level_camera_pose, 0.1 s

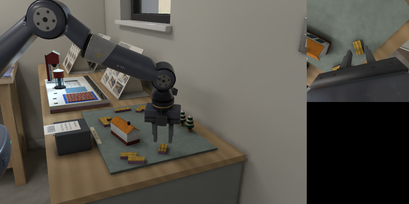R 37 396 768, 3 99 15, 99 -1 -15, 39. Base. Camera 452, 0 33 94, 100 -1 0
R509599442503599515599499485039 B500500500

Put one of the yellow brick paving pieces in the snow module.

R509600442503599515599499485033
